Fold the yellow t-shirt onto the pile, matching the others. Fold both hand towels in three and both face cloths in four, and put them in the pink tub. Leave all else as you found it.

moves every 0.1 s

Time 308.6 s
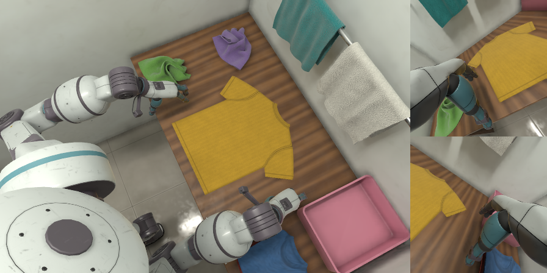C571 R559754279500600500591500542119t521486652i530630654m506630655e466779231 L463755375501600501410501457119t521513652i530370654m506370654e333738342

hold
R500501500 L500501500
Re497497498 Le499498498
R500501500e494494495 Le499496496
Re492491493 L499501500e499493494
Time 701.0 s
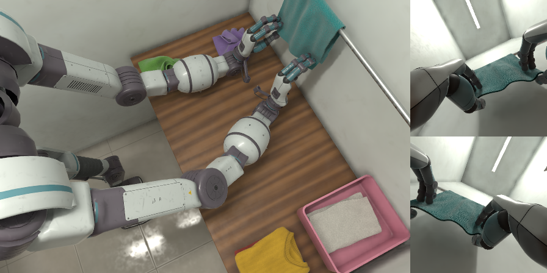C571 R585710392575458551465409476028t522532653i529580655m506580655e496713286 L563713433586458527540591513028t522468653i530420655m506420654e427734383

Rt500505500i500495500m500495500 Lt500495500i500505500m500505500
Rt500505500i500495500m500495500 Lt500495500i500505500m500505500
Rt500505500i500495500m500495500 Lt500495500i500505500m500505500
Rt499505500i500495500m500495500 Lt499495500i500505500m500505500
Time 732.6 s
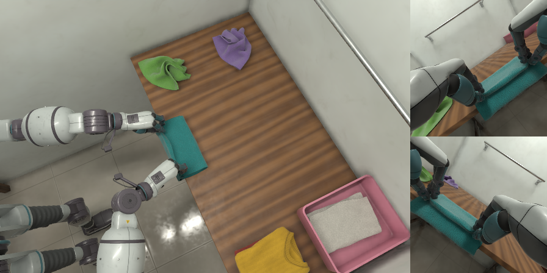C571 R472773314538588528571453552000t521543654i531563655m505560654e429733169 L452773358546588512414547479000t522454654i531436655m505441654e290744341

hold
hold
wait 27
Rt504535486i497477490m502490495 L499500500t503467486i497524489
R498500499499500501500t503526490i498486494m501497497 L498501499t502477490i498515493m501502497
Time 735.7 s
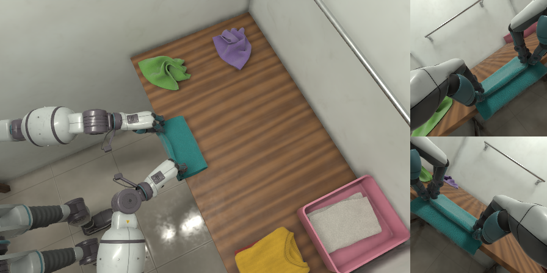C571 R472773314538588528571453552000t521543654i531563655m506560654e429733169 L452773358546588512414547479000t522453654i531436655m505441654e290744341

Rt501507497i499504499m500511500 L498501499499500501500t500496497i499497499m500487501
R498501499t500493499i499516501m499516500 L498501499t499511499i499485499m500479502
R498501499t500490499i499517499m500514499 L498500499500500501500t499514500i498488498m500482500
R497501498499500501500t500487501i499517499m500514501 L496501498500500501500t500515501i498484499m501488500
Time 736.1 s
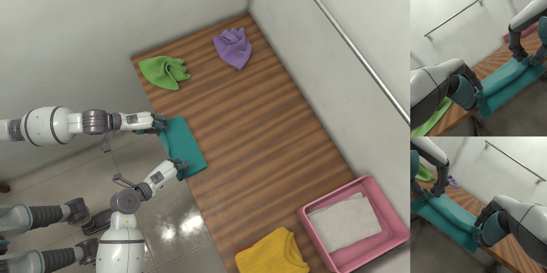C571 R471774314537589527571454553020t521537653i530578655m506576654e429733169 L451774358544589511414546478020t521463653i530423654m505421654e290744341

R494500497498500502500t500494500i500507499m500507500 L494501497499500503500t500506500i500493500m501496499
R490501496497500503500t500499501i500501500m500503501 L491501496499500504500t500501500i500497500m500499500
R488501495497500504500t500501500 L490500495499500505500i501501500
R489501495497500505500i500498500 L489501494499500505500
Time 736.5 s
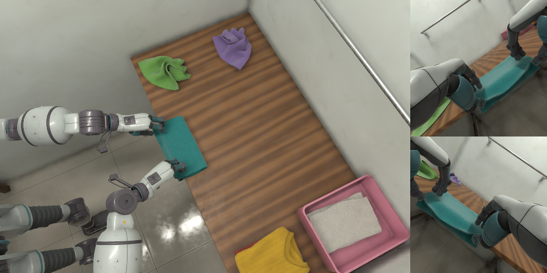C571 R467774312533591524574460554027t521534653i530582655m506581655e429733168 L447774356539591510411540478027t521466653i530418654m506419654e288743341

R490501495497500505500 L489501495499500505500t500499500
R489501495497500504500 L489501495498500505500
R489502495497500504500e503498500 L490501495498500505500
R489502495497500504500 L489502495499500506500
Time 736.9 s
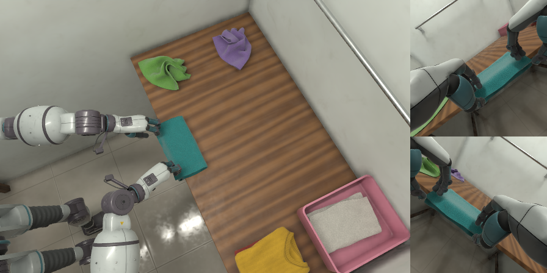C571 R462775310527594520576466556026t521535653i530581654m506581655e429733168 L442775353533594508409534477027t522465653i530418654m506419654e286742343

R490501495497500504500 L489501495499500506500
R490501495496500505500 L490501495499500505500
R490501495496500505500 L490501495499500505500
R490500496497500504500 L490501495499500505500
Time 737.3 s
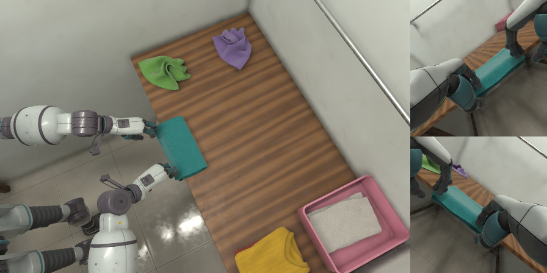C571 R457776307521597515578474557026t521535653i530581654m506581655e430733168 L437775351525596507406526476026t522465653i530418654m506419654e284741344

R493500497 L494500497499500503500
hold
hold
hold
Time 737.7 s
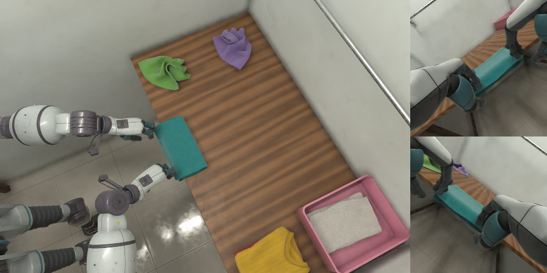C571 R456776307520597515578475558026t521535653i530581654m506581655e429733167 L436775351524597506406525476026t522465653i530418654m506419654e284741344

hold
R501503501502500497500t500498500i500502500m500502500 L501503499501500497500t500503500i500497500m500497500
R500505501504499495500t500494500i500506500m500506500 L501505498502500493500t500507500i500494500m500493500
R499506501506498493500t500491500i500509500m500509500 L501506497502500491500t500510500i500491500m500490500
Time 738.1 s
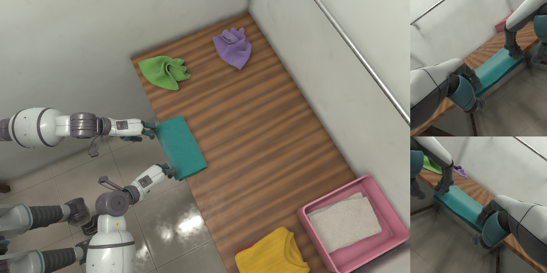C571 R457777307524595518576470557033t521531653i530585654m506585655e428733166 L436777350529595508408530477035t521470653i530414654m506414654e282741342

R500505501506498492500t500489500i500511500m500511500 L501505497502500491500t500511500i500489500m500489500
R500506501506498493500t500489500i500511500m500511500e491501492 L502505497502500490500t500511500i500489500m500489500
R500507502507498493500t500489500i500511500m500511500e491501492 L503507497502500490500t500511500i500489500m500489500
R501507502507498492500t500489500i500511500m500511500 L503507497503500490500t500511500i500489500m500489500
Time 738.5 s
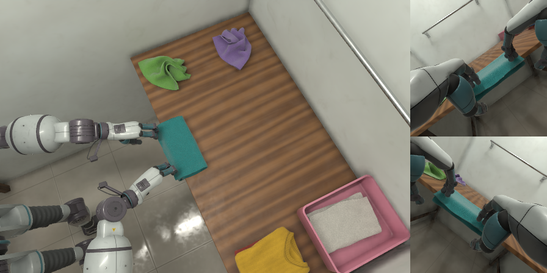C571 R457779309534590528571457556061t521518653i530599654m506599655e424734163 L438779349542590510413544478062t521483653i530400654m506400654e278741334

R501507502507498491500t500491500i500508500m500508500 L503507498503500490500m500493500
R501507503507498491500 L504506498503500489500
R501507503508498491500 L505506499503500489500
R502508503508498491500 L505507498503500489500
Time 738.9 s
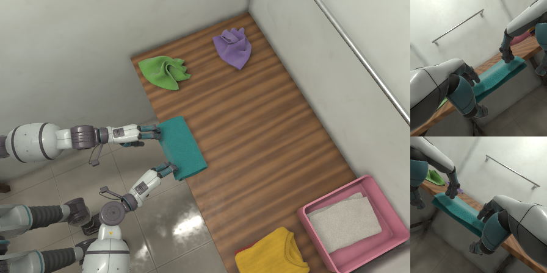C571 R458781310544582538562442553074t521511653i530605654m506605655e418736161 L440781349555582514420557480073t521489653i530395654m506395654e276743324

R503507502508498491500e489504498 L505507498503499488500
R503507503508498491500 L505508498503499488500
R503507503508497491500 L505508498503500488500
R503508503508497491500 L505507499503500488500
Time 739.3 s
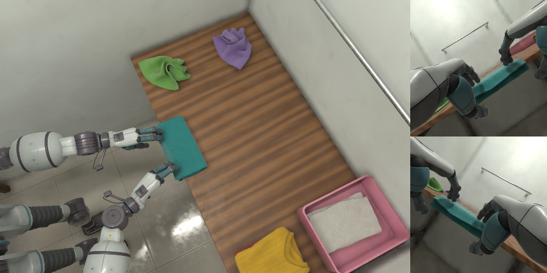C571 R460783311551572547554431548074t521511653i530605654m506605655e413738161 L443783348567572517430569482074t521489653i530395654m506395654e278745312

R503508503508497492500 L505508500502500489500
R503509503508497492500 L506509499503500489500
R505508503508497492500 L506508499503500489500
R506508503508497492500 L507507499502500489500
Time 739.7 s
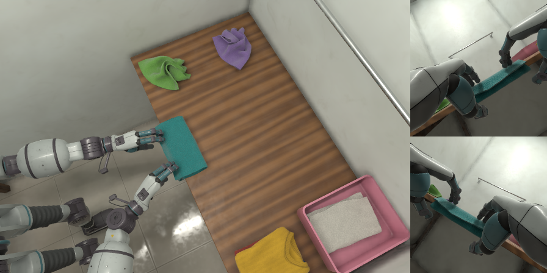C571 R461786313557560557543420542074t521511653i530605654m506605655e412739162 L445786348578559520442580486074t521489653i530395654m506395654e283747304

R506506504507497492500 L508506501502500490500
R505506505507497493500 L509505502503500490500
R508503505507498494500 L510504502502500491500
R512502507504498496500 L514502504501500494500
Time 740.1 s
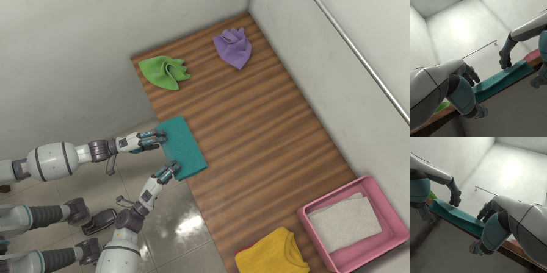C571 R464788316560546565531411533074t521511653i530605654m506605655e416739167 L450788349586545522456589489074t521489653i530395654m506395654e290750300

R517501510502499498500 L518501506
R522500512 L522500508501500499500
R522501513 L523500509
R515500509500500500500 L516500506
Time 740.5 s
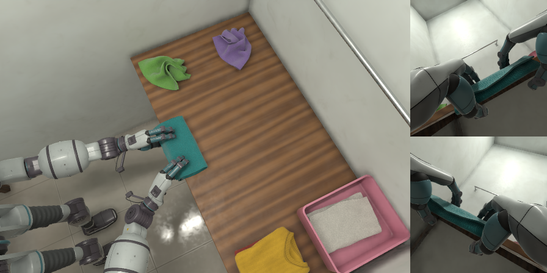C571 R473788321561544566530410532074t521511653i530605654m506605655e420740173 L459788352587544522458590490074t521489653i530395654m506395654e299752303

L506500502
hold
hold
hold
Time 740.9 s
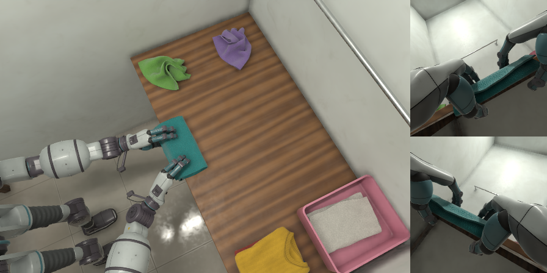C571 R473788321561544566530410533074t521511653i530605654m506605655e421740174 L459788352587544522457590490074t521489653i530395654m506395654e300753304

hold
L500501501
hold
hold
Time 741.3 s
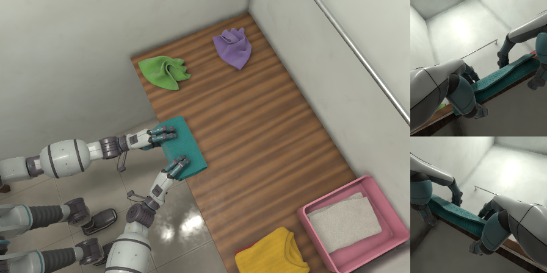C571 R473788321561544566530410533074t521511653i530605654m506605655e421740174 L459788353587544522457590490074t521489653i530395654m506395654e300753304

hold
R500499500t500504500i500498500m500498500 L500499500t500496500i500503500m500502500
R500497500499500501500t500508500i500495500m500495500 L500498500499500501500t500492500i500506500m500505500
R500497500t500507500i500495500 L500497500499500502500
R499497499498500502500t500505500i500495500m500495500 L499497500499500503500i500506500m500505500
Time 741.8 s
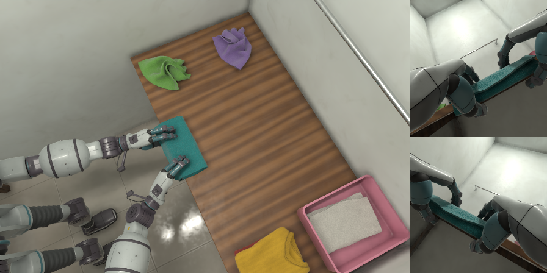C571 R473787321560545566531411533064t521517653i530601654m506602655e421739173 L459787353586545522456589489063t521483653i530399654m506399654e299753304

R499497499t500503500i500495500m500495500 L499497500t500497500i500505500m500505500
R499496499498500501500t500503500i500495500m500494500 L498497500500500502500t500497500i500505500m500505500
R498497499498500501500t500503500i500495500m500494500 L498497499500500502500t500497500i500504500m500505500
R497498499499500502500t500503500i500495500m500494500 L497497499499500502500t500497500i500504500m500505500
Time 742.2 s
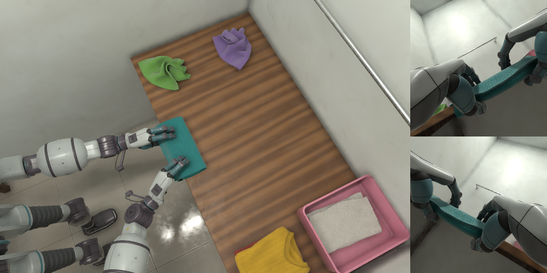C571 R473786320559548564532413536055t521520653i530596655m506596655e420739171 L458786352585548522453588488054t521479653i530405654m506404654e297752305

R497498498499500502500t500504500i500495500m500494500 L497497498499500502500t500497500i500504500m500505500
R497497498498500501500i500495500m500494499 L497497499500500502500t500497500i500504500m500505500
R498497498498500501500t500504500i500495500m500494499 L497497499500500502500t500496500i500504500m500505500
R498497498499500502500t500504500i500495500m500494499 L497497499499500502500i500504500m500505500
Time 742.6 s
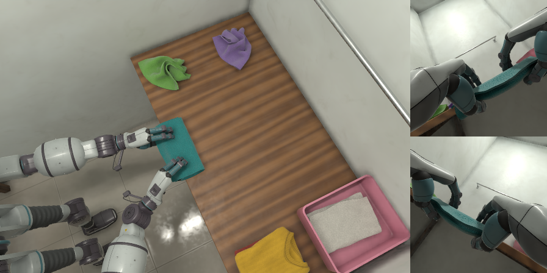C571 R472785320558551563534414538046t521524653i530591655m506590655e419739169 L457785352583551521450586488046t522476653i530410654m506410654e295751305

R498497498499500502500t500504500i500495500m500495500 L498496499499500502500t500496500m500505500
R498497499498500501500t500504500i500495500m500495500 L498497499500500502500t500496500i500504500m500505500
R498497499498500501500t500504500i500494500m500495500 L498497499500500502500m500505500
R498497499498500502500t500504500i500494500m500494500 L498497499499500502500t500496500i500503500m500505500
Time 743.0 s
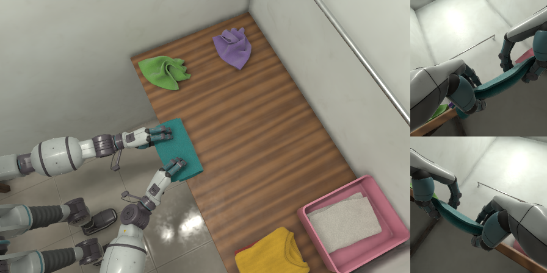C571 R471784319557554562536416540036t522529653i530586655m506585655e418739168 L456784351582554521448584487037t522472653i530414654m506415655e293751306

R498497499t500505500i500494500m500494500 L498497500499500502500t500496500i500504500m500506499
R498497499499500502500t500505500i500493500m500494500 L498497500500500502500t500496500m500506499
R499497499498500502500t500505500i500493499m500493499 L498497500500500503500t500496500i500503500m500506500
R499497499t500505500i500492499m500493499 L498496499t500496500i500504500m500505500
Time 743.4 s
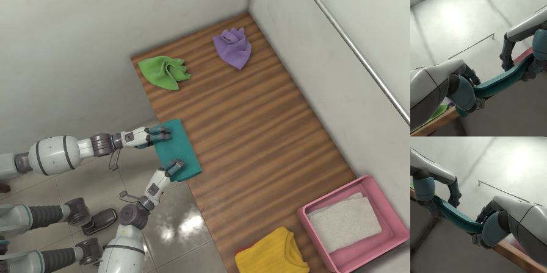C571 R470782319556557561538418542025t522534653i530580655m506579655e418738166 L455782351580556520445583486027t522468653i530418654m506422654e291750307

R499497499498500501500t499505500i500493499m500493499 L498497500499500502500t499496500m500505500
R499497498t499505500i500494500m500494500 L499497500499500502500t499496500i500504500m500506499
R499497498499500502500t500505500i500494500m500494500e502497497 L499496500499500502500t499496500i500504500m500506500
R499497498498500502500t500506499i500493499m500493499e502497497 L499497500499500502500t500495500i500504500m500505500
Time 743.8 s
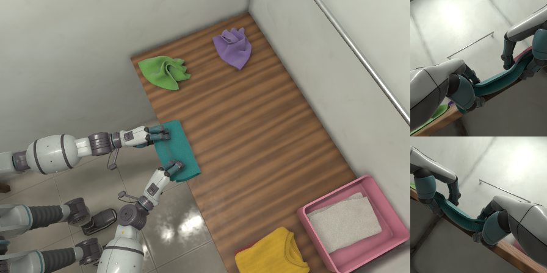C571 R469781318555559559540419544015t521539654i530575656m506574656e418738165 L455781351578559520443581485018t521463653i530422654m506427655e290750308

R500496499498500502500t500506500i500492499m500492499e501498497 L499497500500500502500t500495500i500504500m500505500
R499498499t500506500i500491499m500492499e500499498 L498497500500500502500t500495500i500504500m500506499
R500498499499500501500t500501500i500497499m500492499e501500499 Lt500495500i500504500m500507499
Rt501509498i499492498m500495498e500500499 L500499500t500495500i500504500m500507499
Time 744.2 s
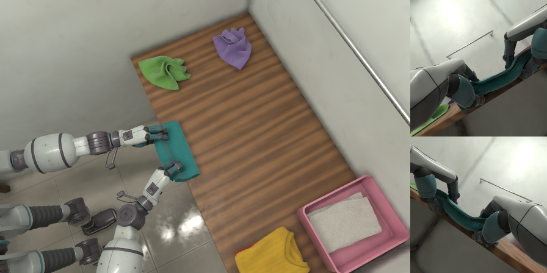C571 R469780318553561558541421545010t521540655i530571656m505569657e418737164 L454780351577561519441579485009t522458654i530427655m506432655e289749310

Rt502522493i499484494m501491495 Lt500494500i500505500m500507499
R500500500t503533488i499476491m501488493 Lt500497499i500505500m500502499
Rt504535486i499475489m501486493 Li500506500
Li499507499
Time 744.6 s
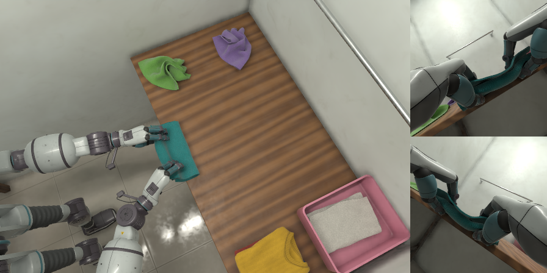C571 R469780318553561558541421545005t521543654i532569655m505568656e418737164 L454780351577561519441579485008t522459654i530430656m505433656e289749310

Li499508499
Lt500491498i499506498m501504498
R501501499 Lt501478493i499513494m501508496
Lt503467488i499520491m501512494
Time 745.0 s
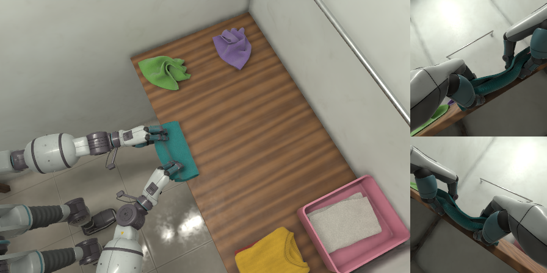C571 R469780318553561558541421545004t520544653i529569655m505568656e418737164 L454780351577561519441579485005t522458654i529432655m506433655e289749310

Lt504465486i499523490m501513494
hold
hold
Li495521490
